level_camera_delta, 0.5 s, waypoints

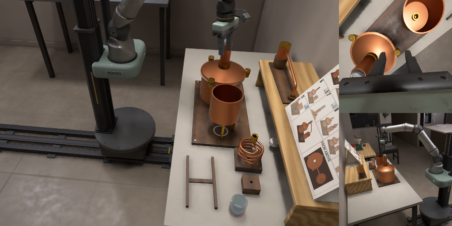R 227 555 1002, 10 99 -10, -68 0 -74, 41. Base. Camera 1596, 1 67 75, 100 -1 0

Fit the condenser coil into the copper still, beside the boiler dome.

R501501500500500500500 B593500501
